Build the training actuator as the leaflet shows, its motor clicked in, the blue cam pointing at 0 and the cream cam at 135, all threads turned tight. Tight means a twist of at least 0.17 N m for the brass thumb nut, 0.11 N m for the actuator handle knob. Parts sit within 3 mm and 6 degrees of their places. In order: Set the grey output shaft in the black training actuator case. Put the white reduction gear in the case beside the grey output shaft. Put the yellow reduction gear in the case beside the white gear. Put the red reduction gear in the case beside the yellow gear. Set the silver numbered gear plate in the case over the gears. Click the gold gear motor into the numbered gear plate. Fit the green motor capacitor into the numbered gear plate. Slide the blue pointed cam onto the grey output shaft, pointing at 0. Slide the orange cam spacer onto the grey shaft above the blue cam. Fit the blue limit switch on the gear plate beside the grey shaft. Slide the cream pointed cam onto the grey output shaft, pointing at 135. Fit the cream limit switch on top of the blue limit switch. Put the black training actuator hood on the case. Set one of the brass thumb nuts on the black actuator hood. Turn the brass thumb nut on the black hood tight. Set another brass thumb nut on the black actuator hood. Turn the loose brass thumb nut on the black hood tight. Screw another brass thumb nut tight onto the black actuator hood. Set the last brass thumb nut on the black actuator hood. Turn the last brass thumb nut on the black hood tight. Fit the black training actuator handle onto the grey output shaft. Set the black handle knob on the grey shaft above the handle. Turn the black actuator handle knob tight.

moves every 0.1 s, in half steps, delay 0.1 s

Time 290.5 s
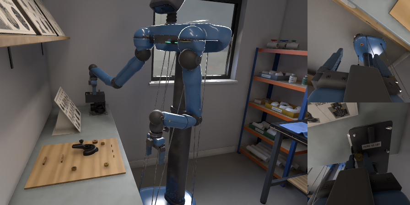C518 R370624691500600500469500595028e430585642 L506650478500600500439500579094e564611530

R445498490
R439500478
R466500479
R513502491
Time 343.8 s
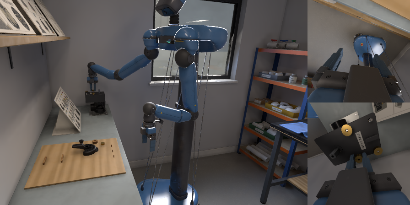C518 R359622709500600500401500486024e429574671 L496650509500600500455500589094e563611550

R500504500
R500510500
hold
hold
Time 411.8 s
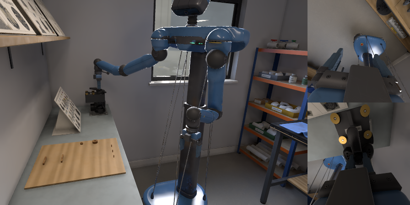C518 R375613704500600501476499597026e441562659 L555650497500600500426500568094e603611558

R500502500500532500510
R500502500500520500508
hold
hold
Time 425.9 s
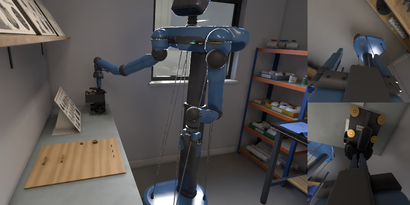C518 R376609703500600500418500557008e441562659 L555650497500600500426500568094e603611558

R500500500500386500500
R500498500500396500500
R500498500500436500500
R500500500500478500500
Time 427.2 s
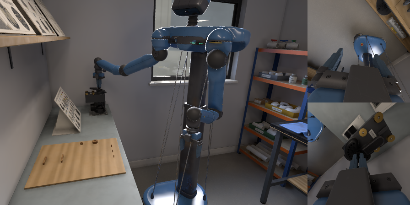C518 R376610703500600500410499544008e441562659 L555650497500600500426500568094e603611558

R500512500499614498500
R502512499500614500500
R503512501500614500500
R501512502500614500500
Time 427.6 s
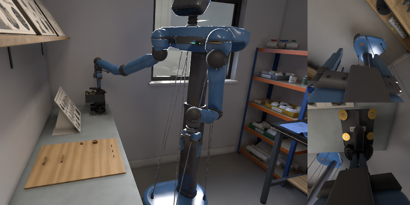C518 R375610703499600501474499597008e441562659 L555650497500600500426500568094e603611558

R501512502499614498500
R502512499499614498500
R503512501500614500500
R503512501500614500500
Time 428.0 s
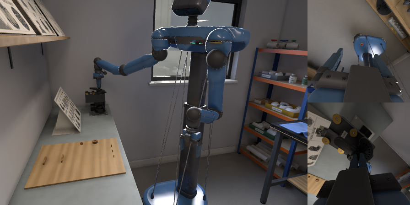C518 R375610703500600501556500583008e441562659 L555650497500600500426500568094e603611558

R503512501500616500500
R502512499499616498500
R502512499499614498500
R503512501500614500500
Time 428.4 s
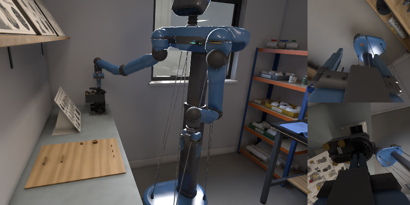C518 R375610703500600501599500510008e441562659 L555650497500600500426500568094e603611558

R503512501500614500500
R502512499499614498500
R502510499499614498500
R503510501500614500500
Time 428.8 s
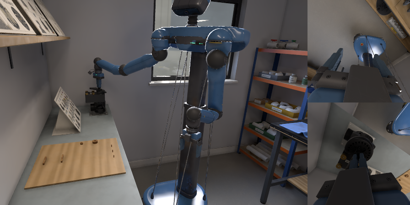C518 R375610703500600500573500431008e441562659 L555650497500600500426500568094e603611558

R503510501500616500500
R502510499500616500500
R502510499500614500500
R502510499499606498500
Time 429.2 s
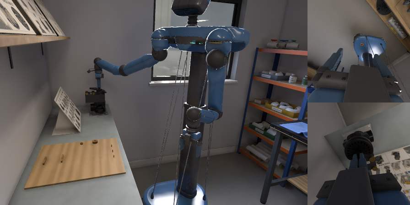C518 R375610703499600501495501400008e441562659 L555650497500600500426500568094e603611558

R500502500499566498500
R502496499500524500500
R500494500
hold
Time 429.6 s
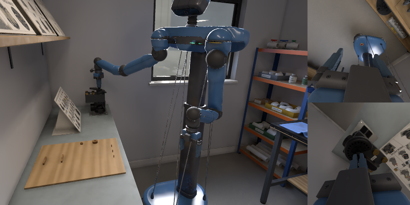C518 R375610703500600500466500406008e441562659 L555650497500600500426500568094e603611558

hold
R502498499
R502498499500492500500
R500500500499454498500
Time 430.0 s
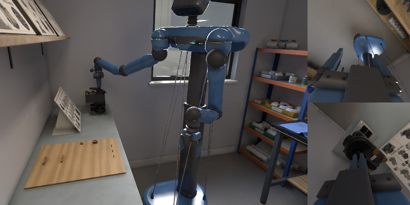C518 R376609703500600500468500405008e441562659 L555650497500600500426500568094e603611558

R498500501499414498500
R500500500500396500500
R502500499500392500500
R502500499500392500500
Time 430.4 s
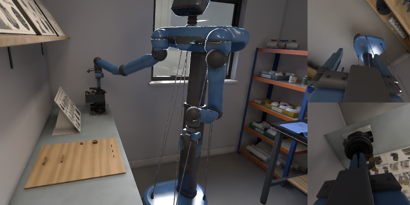C518 R376610703500600500539500408008e441562659 L555650497500600500426500568094e603611558

R500498500500392500500
R500500500500392500500
R501500502500392500500
R501500502499392498500
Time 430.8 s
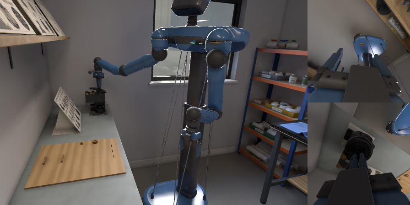C518 R376610703500600500594500467008e441562659 L555650497500600500426500568094e603611558

R500498500499390498500
R499498498500390500500
R500500500500392500500
R500500500500392500500
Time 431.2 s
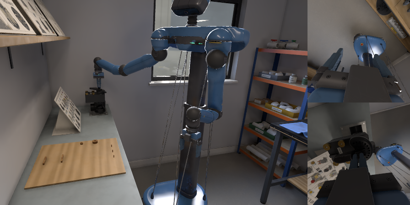C518 R375610703500600500588500548008e441562659 L555650497500600500426500568094e603611558

R500500500500392500500
R502500499500392500500
R502500499499392498500
R500500500499392498500
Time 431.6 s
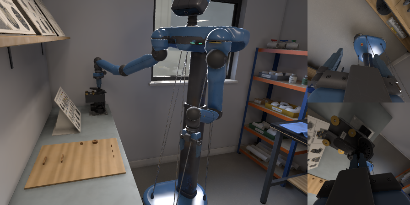C518 R376610703500600500524500597008e441562659 L555650497500600500426500568094e603611558

R500498500500392500500
R500498500500392500500
R500500500500392500500
R500500500500392500500
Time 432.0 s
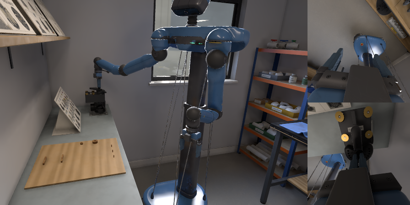C518 R375610703500600500445500584008e441562659 L555650497500600500426500568094e603611558

R500500500500392500500
R500498500500392500500
R500498500500392500500
R502500499500392500500
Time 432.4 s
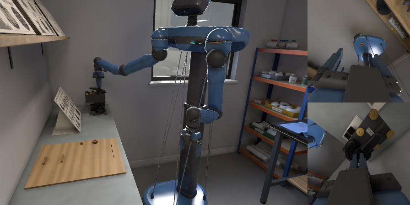C518 R375609703500600500401500516008e441562659 L555650497500600500426500568094e603611558

R502500499500392500500
R500500500500392500500
R500500500500398500500
R500498500500438500500
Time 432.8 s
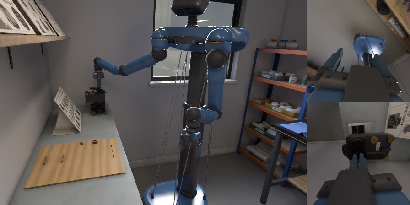C518 R376610703500600500420500440008e441562659 L555650497500600500426500568094e603611558

R500498500500478500500
hold
hold
R500510500
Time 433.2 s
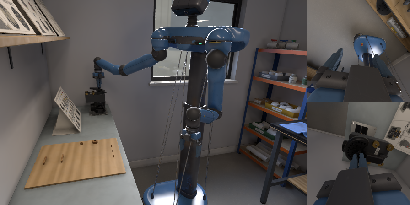C518 R376609703500600500426500432008e441562659 L555650497500600500426500568094e603611558

R501516502500510500500
R501512502500550500500
R500512500500594500500
R500512500500614500500
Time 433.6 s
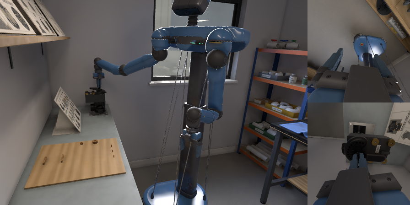C518 R375610703500600500407500463008e441562659 L555650496500600500426500568094e603611558

R501512502499618498500
R501512502499618498500
R503512501500618500500
R503512501500618500500
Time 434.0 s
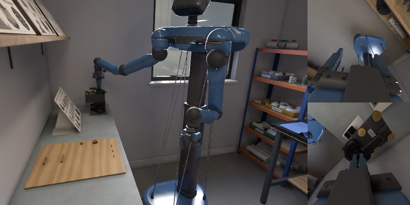C518 R375610703500600500413499549008e441562659 L555650497500600500426500568094e603611558

R503512501500618500500
R501512502499618498500
R503512501499618498500
R503512501500618500500
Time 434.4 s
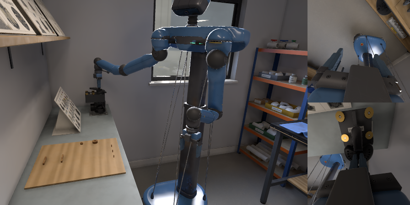C518 R375610703500600500483500599008e441562659 L555650497500600500426500568094e603611558

R503512501500618500500
R503512501499618498500
R502510499499618498500
R502510499499618498500
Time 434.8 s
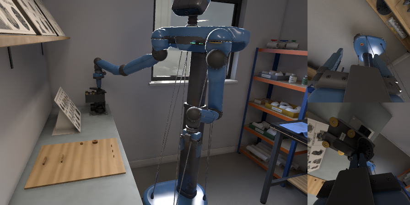C518 R376610703500600500566500575008e441562659 L555650497500600500426500568094e603611558

R500510500500618500500
R498510501500618500500
R498510501500618500500
R497510499500618500500
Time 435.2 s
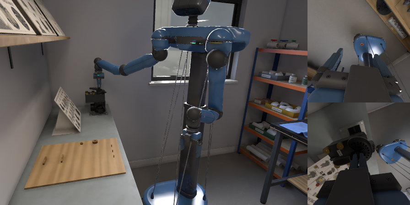C518 R376610704500600500600500496008e441562659 L555650497500600500426500568094e603611558

R497510499500618500500
R497510499500618500500
R497510499501610502500
R497502499500568500500
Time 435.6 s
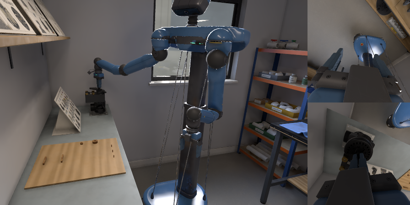C518 R376610703500600500562500422008e441562659 L555650497500600500426500568094e603611558

R497496499500524500500
R498494501
hold
hold
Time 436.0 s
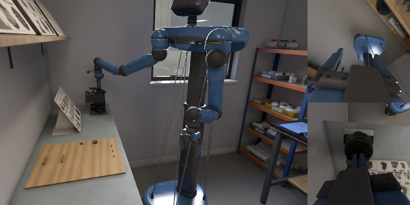C518 R375610703500600500554500416008e441562659 L555650497500600500426500568094e603611558

hold
hold
R500500500500500500526
hold
hold
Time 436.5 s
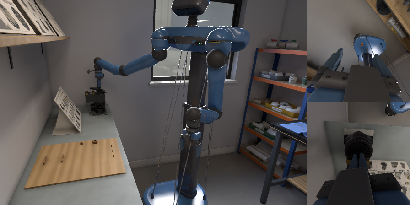C518 R376610703500600500554500416008e441562659 L555650497500600500426500568094e603611558

hold
hold
hold
R500500500
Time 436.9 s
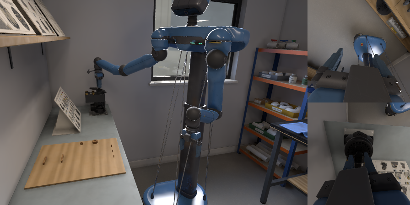C518 R376610703500600500554500416034e441562659 L555650497500600500426500568094e603611558

R500508500
R500516500
R500514500
hold
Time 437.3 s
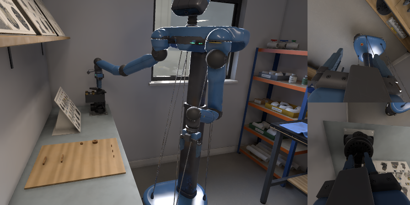C518 R376612703500600500554500416034e441562659 L555650497500600500426500568094e603611558

hold
R500498500500500500493
hold
hold
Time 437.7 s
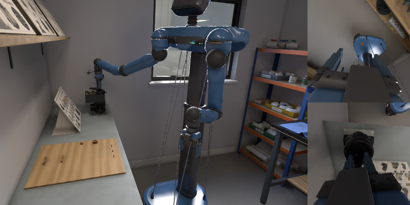C518 R376612703500600500554500416034e441562659 L555650497500600500426500568094e603611558

hold
R502500499500500500493
hold
R500500500500500500493
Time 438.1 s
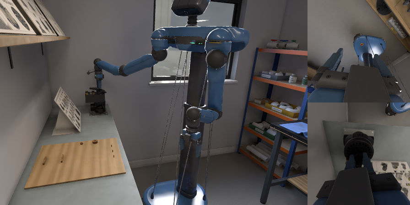C518 R376612703500600500554500416027e441563659 L555650497500600500426500568094e603611558

hold
hold
R500500500500518500500
R500500500500536500500
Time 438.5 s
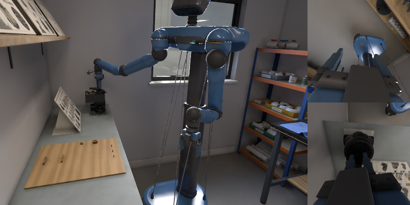C518 R376612703500600500549500413027e441562659 L555650497500600500426500568094e603611558

R500500500500544500500
R502500499500544500500
R502500499500544500500
R502500499500542500500
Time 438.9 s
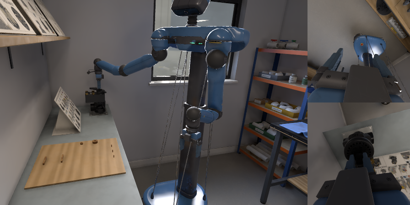C518 R375612703500600500520500402027e441562659 L555650497500600500426500568094e603611558

R502500499500528500500
hold
hold
R501500502500494500500
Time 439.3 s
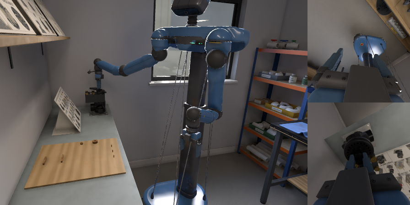C518 R376612703500600500508500400026e441563659 L555650497500600500426500568094e603611558

R501500502500488500500
R501500502500492500500
R501500502500496500510
hold
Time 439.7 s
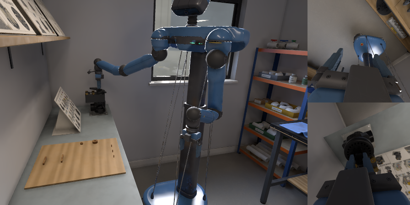C518 R376612703500600500514500401026e441562659 L555650497500600500426500568094e603611558

R500500500
hold
R500496500
R500484500
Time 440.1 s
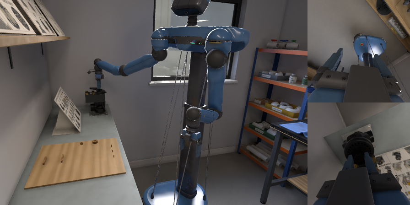C518 R376612704500600500515500401036e442562659 L555650497500600500426500568094e603611558

R502470499
R511460492505502506500
R523458483509502513500
R533462476509502518500
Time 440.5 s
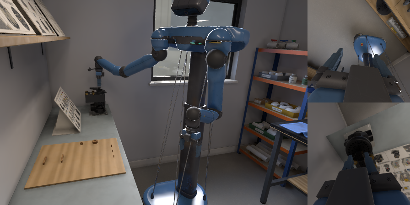C518 R378604702495600504514505401036e444569657 L555650497500600500426500568094e603611558

R539472475514502522500
R541482474517504527500
R547484469518504529500
R556480461518504529500
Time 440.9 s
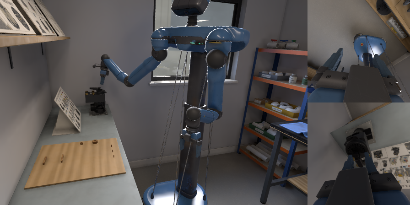C518 R387599696475596516509519402036e456587649 L555650497500600500426500568094e603611558

R564478455517504527500
R568476453515504524500
R558480460512504519500
R532490479506502511500
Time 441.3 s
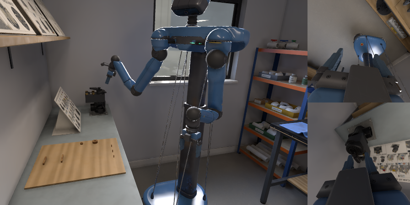C518 R401594686459587528501531405036e471601639 L555650497500600500426500568094e603611558

hold
hold
hold
hold
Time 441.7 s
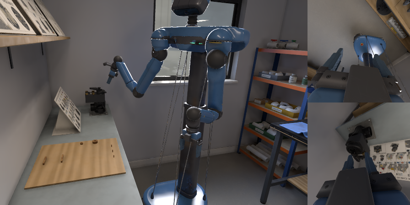C518 R401594686458586528501532405036e472601639 L555650497500600500426500568094e603611558

hold
hold
hold
hold
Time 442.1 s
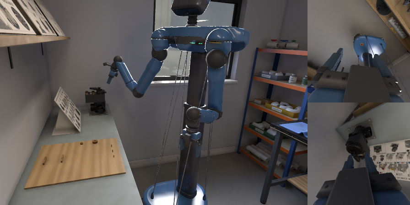C518 R402594686458586528501532405036e472601639 L555650497500600500426500568094e603611558

hold
hold
hold
hold
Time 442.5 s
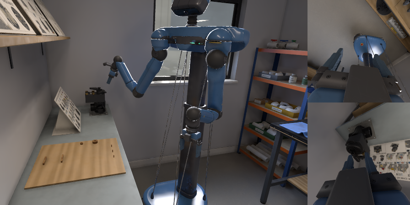C518 R401594686458586528501532405036e472601639 L555650497500600500426500568094e603611558

hold
hold
hold
hold
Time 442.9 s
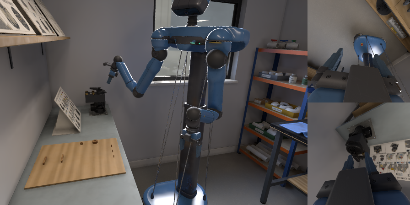C518 R402594686458586528501532405036e472601639 L555650497500600500426500568094e603611558

done
